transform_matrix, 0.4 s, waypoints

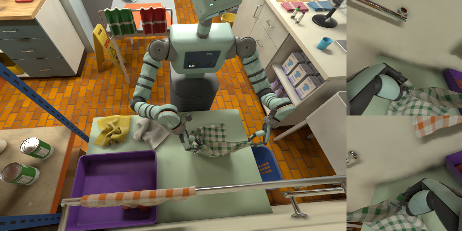R 565 -66 1054, 4 89 -46, 89 -25 -39, 0, tips 13 41 102, 18 46 105, 4 43 103. L 564 142 1053, 4 -89 -46, -89 -25 39, 0, tips 12 -40 102, 19 -45 105, 3 -42 104. Base. Camera 790 -212 1716, -50 5 -86, 8 100 1
right matrix: 0.461 0.886 0.043 0.565 0.388 -0.245 0.888 -0.066 0.798 -0.392 -0.457 1.054; gripper: 0.000; thumb: 0.013 0.041 0.102; index: 0.018 0.046 0.105; middle: 0.004 0.043 0.103
left matrix: 0.460 -0.887 0.042 0.564 -0.393 -0.246 -0.886 0.142 0.796 0.391 -0.462 1.053; gripper: 0.000; thumb: 0.012 -0.040 0.102; index: 0.019 -0.045 0.105; middle: 0.003 -0.042 0.104
base: 0.000 0.000 0.000

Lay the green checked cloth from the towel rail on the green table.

right matrix: 0.638 0.767 0.060 0.657 0.322 -0.336 0.885 -0.066 0.699 -0.546 -0.462 0.966; thumb: 0.016 0.060 0.091; index: 0.016 0.028 0.097; middle: 0.004 0.038 0.100
left matrix: 0.637 -0.768 0.060 0.655 -0.326 -0.340 -0.882 0.142 0.698 0.543 -0.467 0.966; thumb: 0.016 -0.061 0.090; index: 0.016 -0.028 0.097; middle: 0.004 -0.036 0.100
